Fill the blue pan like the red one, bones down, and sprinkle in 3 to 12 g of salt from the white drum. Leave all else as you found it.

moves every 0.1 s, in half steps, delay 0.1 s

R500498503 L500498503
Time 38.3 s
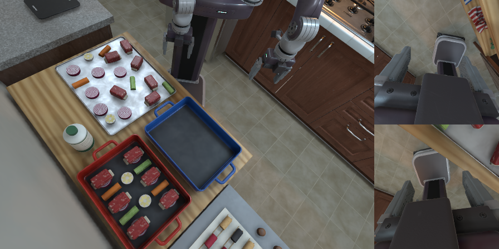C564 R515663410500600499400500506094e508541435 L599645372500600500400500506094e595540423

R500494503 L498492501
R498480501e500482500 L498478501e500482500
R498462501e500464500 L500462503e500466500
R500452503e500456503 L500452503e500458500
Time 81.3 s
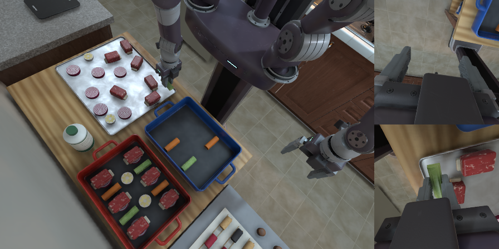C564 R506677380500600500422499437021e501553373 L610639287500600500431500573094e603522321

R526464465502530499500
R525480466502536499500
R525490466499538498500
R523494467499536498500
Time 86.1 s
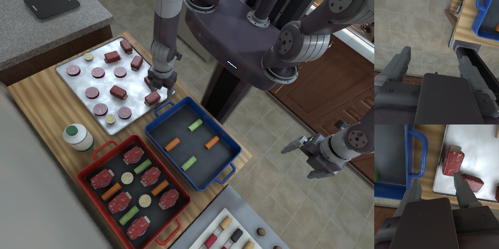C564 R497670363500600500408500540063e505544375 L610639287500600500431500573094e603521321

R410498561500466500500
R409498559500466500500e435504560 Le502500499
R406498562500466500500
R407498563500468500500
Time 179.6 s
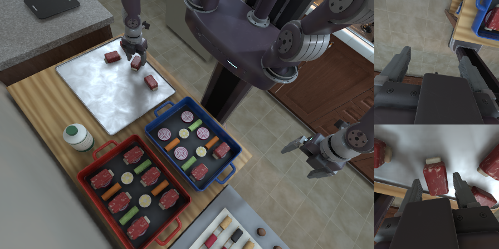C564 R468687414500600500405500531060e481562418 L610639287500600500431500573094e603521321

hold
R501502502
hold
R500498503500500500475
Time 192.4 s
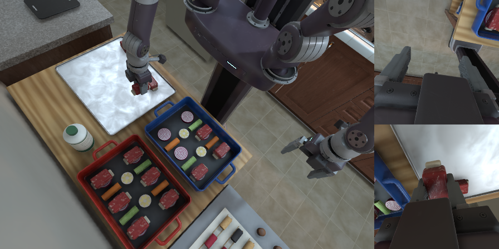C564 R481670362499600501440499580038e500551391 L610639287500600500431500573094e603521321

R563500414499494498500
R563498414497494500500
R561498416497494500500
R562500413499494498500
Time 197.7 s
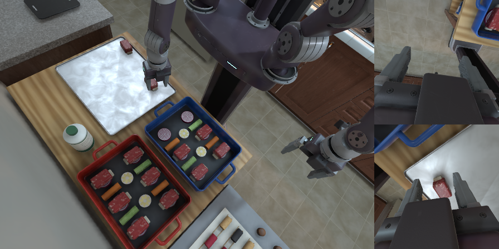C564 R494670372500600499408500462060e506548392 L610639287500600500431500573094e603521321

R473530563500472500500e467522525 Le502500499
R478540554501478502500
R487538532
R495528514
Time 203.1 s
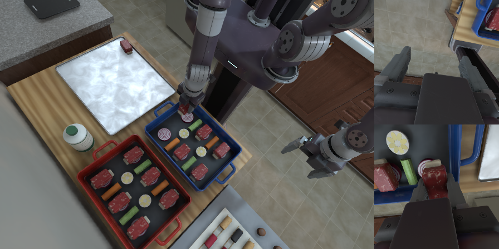C564 R528676348499600501429499570038e528554378 L610639287500600500431500573094e603520320

R513550490499506498500
R503534498
R501518502
R501510504
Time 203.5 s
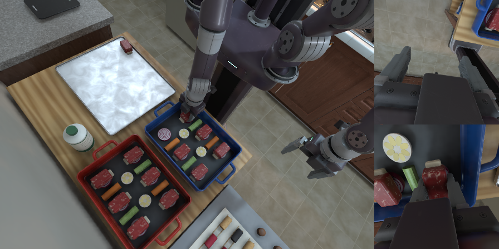C564 R530686346500600501432500573038e530564373 L610639286500600500431500573094e603520320

hold
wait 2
R500498503500500500500
hold
hold
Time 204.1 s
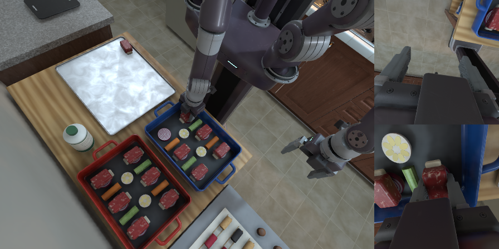C564 R530686346500600500432500573038e530565373 L610639287500600500431500573094e603521320

hold
R500500503500500500509
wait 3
R500494503
R500482503
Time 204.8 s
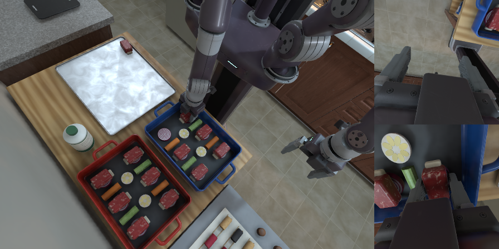C564 R530686346500600500432500573047e530565373 L610639287500600500431500573094e603520320

R498464504
R493444510
R482436526501498502500
R462446549501494502500
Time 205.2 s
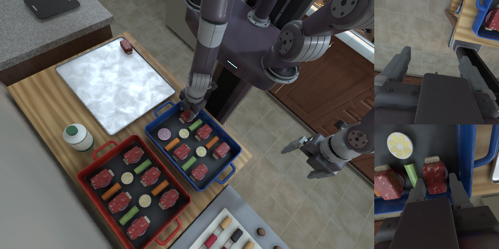C564 R530679347500600500432501573047e530558376 L610639286500600500431500573094e603520320

R445462570500488500513
R436480581502478499500
R435492582502468499500
R438498580501464502500
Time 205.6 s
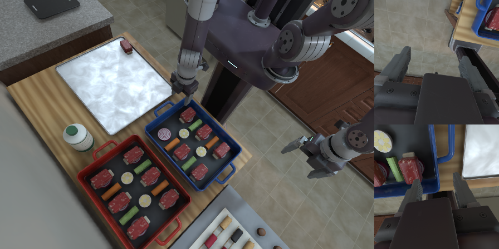C564 R518670360500600499425501566060e522548385 L610639287500600500431500573094e604520320

R439500579501462502500
R441500580501462502500
R438500580501462502500e454494545
R438498580501460502500e455496550
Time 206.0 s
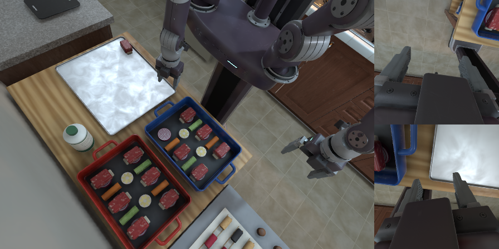C564 R505670376500600499409501542060e512546393 L610639287500600500431500573094e604521319

R438498580501462502500e456498551
R438500577500462500500e457500553
R439500579502460499500
R438500580501462502500
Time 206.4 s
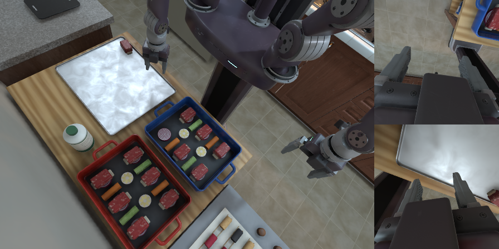C564 R490670393500600499401501514060e501545404 L610639287500600500431500573094e604521319

R435500580501462502500
R437500578501462502500
R438500580501462502500
R438500580501462502500
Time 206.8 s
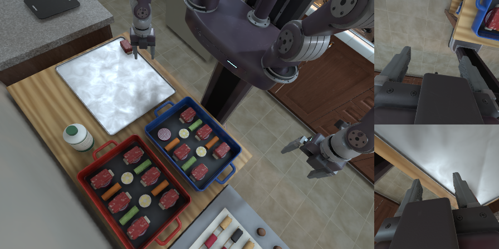C564 R476670409501600499401500485060e492545416 L610639287500600500431500573094e604521320

R435500580501462502500
R436506581501462502500
R439516579503466500500
R443532571504474502500
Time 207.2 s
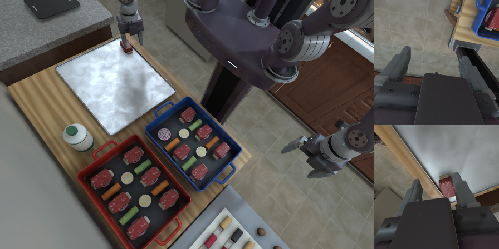C564 R462670426500600499409500458060e485548428 L610639287500600500431500573094e604521320

R457542556502484503500
R476540531501492502500
R491530514
hold
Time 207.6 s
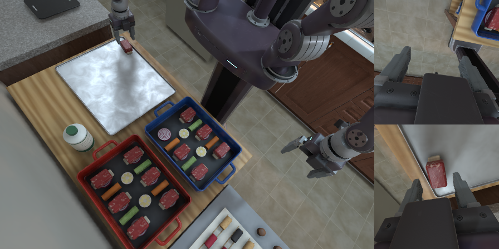C564 R453678437500600499416500446060e478556435 L610639287500600500431500573094e604521320

hold
hold
hold
R500510503
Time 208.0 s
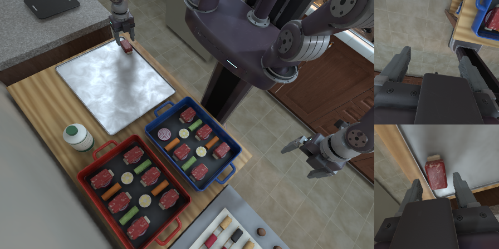C564 R452680438500600500416500446060e477558436 L610639287500600500431500573094e604521320

R498520504
R500530503
R500534503
R501528502
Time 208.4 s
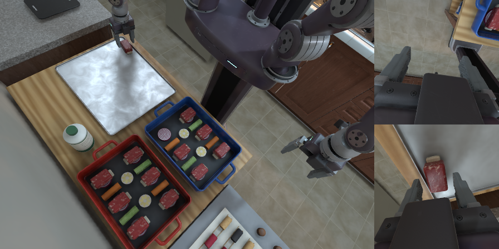C564 R452684438500600500416500446060e475561436 L610639287500600500431500573094e604521320

R501518502
hold
R500500500
hold
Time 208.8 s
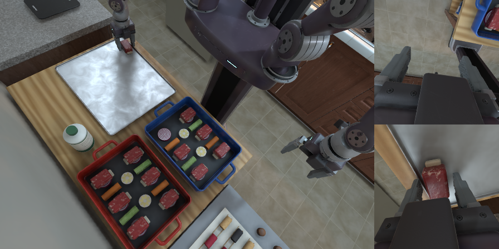C564 R452689438500600500416500446060e474566436 L610639287500600500431500573094e604521320

R501500502500500500475
hold
hold
hold
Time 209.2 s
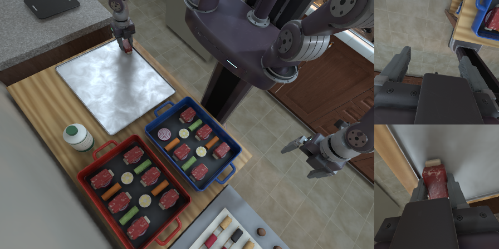C564 R452689438500600500416500446038e474566436 L610639287500600500431500573094e604521320

hold
hold
hold
R502498499
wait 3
R501484502
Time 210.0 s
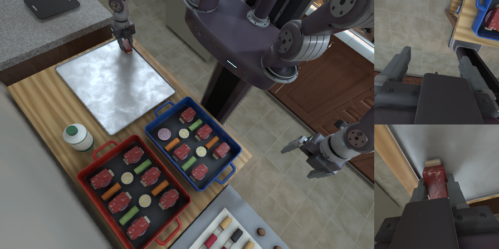C564 R452689438500600500416500446038e474566436 L610639287500600500431500573094e604521320

R503468500
R504444495
R508428484
R520430460500504500500
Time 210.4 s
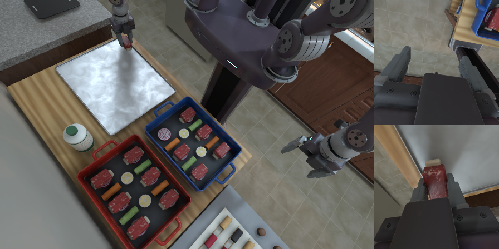C564 R452680437500600500416500446038e476559436 L610639287500600500431500573094e604521320

R530444437500508500500e539452455
R538466418499518498500e536470448
R543484407499528498500
R543494407499534498500
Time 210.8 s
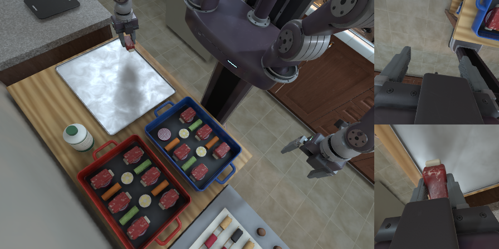C564 R460670422499600500411500455038e484548427 L610639287500600500431500573094e604520319

R542498410499536498500
R542500410500536500500
R542500410497536500500
R543500407497538500500
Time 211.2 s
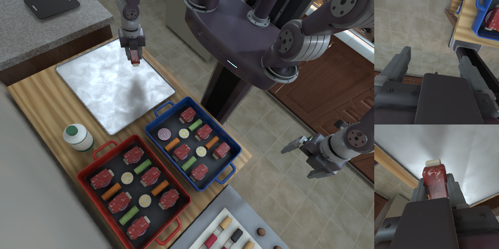C564 R469670402499600501402500480038e490547413 L610639287500600500431500573094e604520319

R542500410497538500500
R541500408497538500500
R541498408499538498500
R541498408499538498500
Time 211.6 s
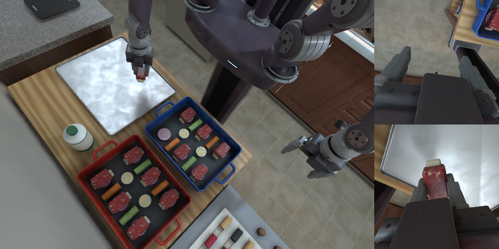C564 R479670382499600501400499509038e496547400 L610639287500600500431500573094e604520319

R543500407497538500500
R543500407497538500500
R542500410497536500500
R541500408497536500500
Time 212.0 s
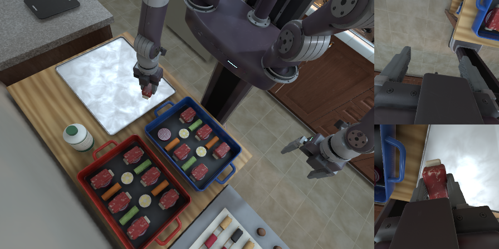C564 R488670362499600501407499537038e503549388 L610639287500600500431500573094e604520319

R541500408499538498500
R541500408499538498500
R541502408497536500500
R541514408497532500500
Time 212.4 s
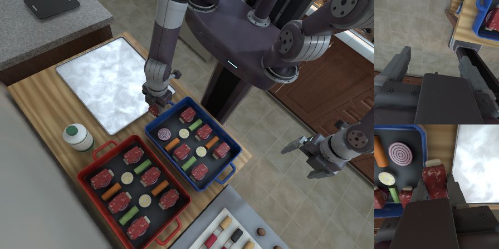C564 R498670341499600501421499561038e510554378 L610639286500600500431500573094e604520319

R539530415497526500500
R530548437497516500500
R520558460
R508548481
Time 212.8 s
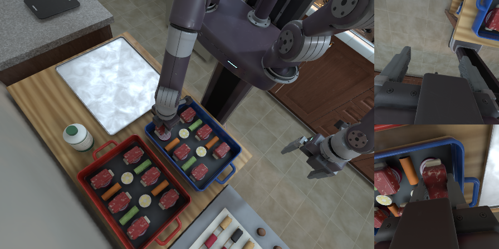C564 R506678325499600501431499573038e515564367 L610639286500600500431500573094e604520319

R502532496
R501518502
R501510502
hold
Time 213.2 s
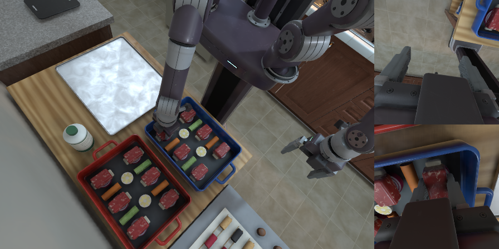C564 R506685324500600500431500573038e515572365 L610639287500600500431500573094e604520320

hold
R501502502500500500510
R501502502500500500509
hold
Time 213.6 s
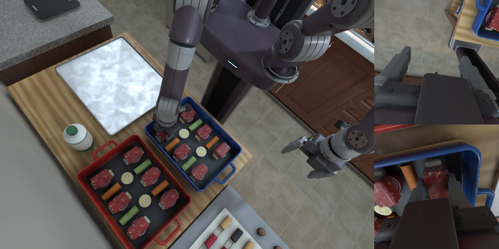C564 R506685323500600500431500573048e515572364 L610639287500600500431500573094e604520319

R500498503
R500494503
R500484503
R498468504e503478510
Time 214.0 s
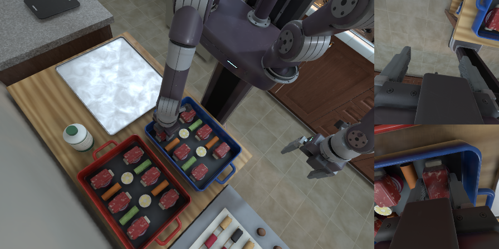C564 R506685323500600500431500573047e516572364 L610639287500600500431500573094e604520320

R489446506500504500500e499466521
R476430505497506500500e491450524 Le500502500
R455438507488504504500
R435454507477502510540
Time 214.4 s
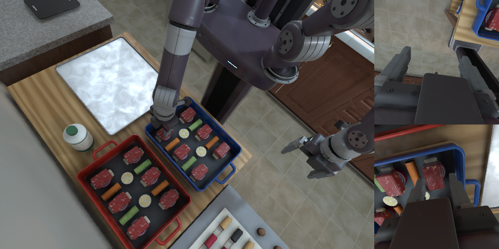C564 R502673324499600497433502575047e515564368 L610639287500600500431500573094e603521320

R428472507471500512540
R428484505468498517540
R430492503467498520511
R430494503469498521500
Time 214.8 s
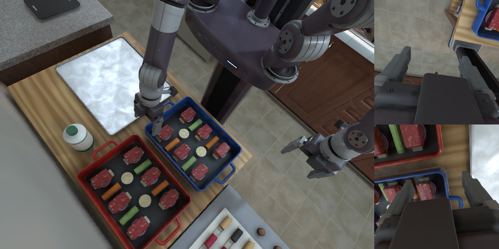C564 R487668324489596475432511573094e509557377 L610639287500600500431500573094e603521320

R429494506470498523500e490522546 Le502500499
R428494507472496526500e496536554 Le502500499
R427494510473498528500e490532540 Le502500499
R424494510475498529500
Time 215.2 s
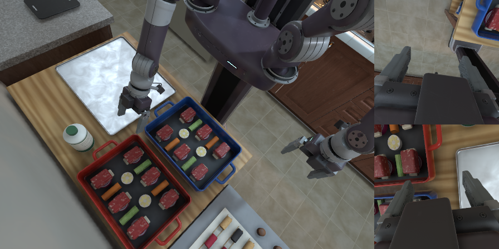C564 R471666324474585454428515568094e506561385 L610639287500600500431500573094e604521320

R425496507476500531500
R431500505477500533500
R431502505478500534500e473538498
R434506502481500535500
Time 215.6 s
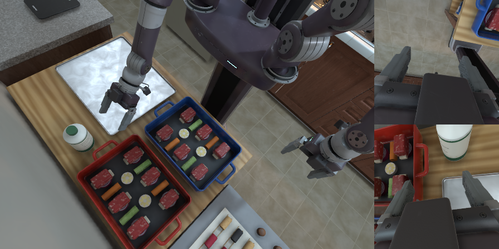C564 R456666325457568440425510565094e502567389 L610639287500600500431500573094e604520319

R435516497483500533500
R440522493485500529500
R457526493490500520500
R477524493
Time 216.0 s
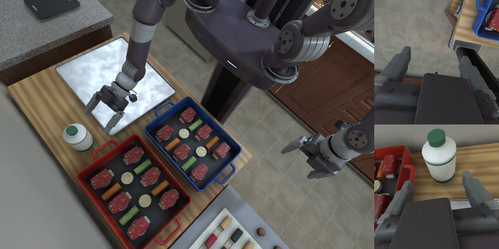C564 R442670323444549433424501564094e496580388 L610639287500600500431500573094e604520319

R492514496
hold
R501498502498500501500
hold
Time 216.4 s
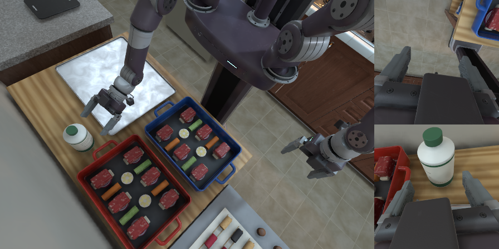C564 R440673322443547433424500565094e494585387 L610639287500600500431500573094e604520319

hold
R492502496
R480506487500502500500
R465510474
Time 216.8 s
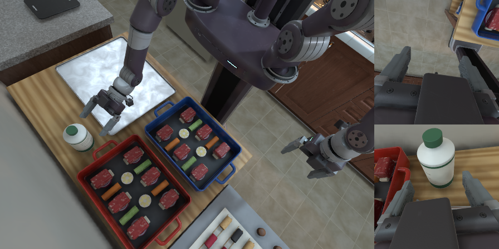C564 R438673321443547433424500565094e494586387 L610639287500600500431500573094e604520319

R454514460500502500500
R452514456
R461512462
R473508475
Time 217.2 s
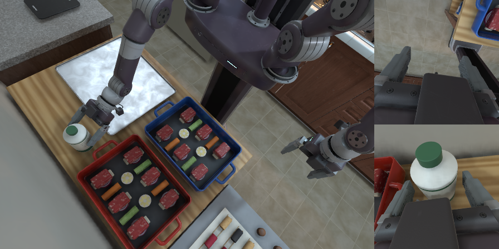C564 R429677312442547433424500566094e490594383 L610639286500600500431500573094e604520319

R485504487
R494500495
hold
hold
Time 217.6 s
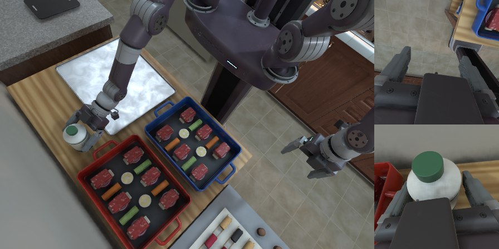C564 R426678308442547433425500566094e488598381 L610639287500600500431500573094e604520319

R500498503500500500473
hold
hold
hold
hold
